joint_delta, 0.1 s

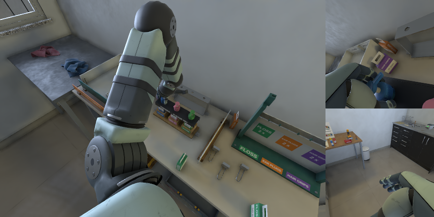R joints 167 7 18 92 83 -34 83, 468 -372 1325, 63 -26 -73, -57 -79 -21, 81, tips 13 -10 103, 18 89 104, 3 90 105, -11 90 102. L joints 138 29 -21 114 28 13 37, 386 523 943, -1 -1 -100, -26 -96 1, 34, tips 13 -16 104, 17 -63 105, 3 -62 105, -11 -63 102. Torso joints 787. Base. Head 58 50. Camera 95 67 1516, 34 54 -77, 85 -53 0

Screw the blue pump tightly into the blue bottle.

L501500500501498502495496t500497500i500504500m500504500r500504500 B500500500
